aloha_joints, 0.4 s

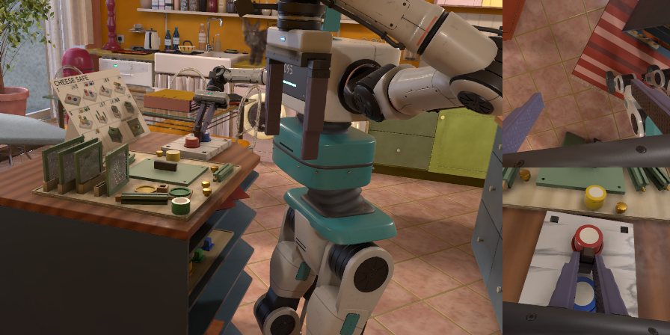R joints 115 124 -112 71 -59 94 -100, 204 -609 933, 45 54 -71, 76 -64 0, 20. L joints 151 76 -114 116 -62 115 -137, 310 371 1170, 0 0 -100, 0 -100 0, 128. Torso joints 394. Base. Camera 618 1008 1356, -34 -88 -32, -94 34 5
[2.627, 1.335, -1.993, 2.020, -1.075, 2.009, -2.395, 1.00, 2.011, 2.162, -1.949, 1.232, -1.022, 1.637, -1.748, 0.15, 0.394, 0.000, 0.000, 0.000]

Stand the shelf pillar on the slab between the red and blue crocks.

[2.626, 1.328, -1.992, 2.018, -1.072, 2.008, -2.391, 1.00, 2.017, 2.156, -1.982, 1.220, -1.032, 1.618, -1.762, 0.08, 0.393, 0.000, 0.000, 0.000]
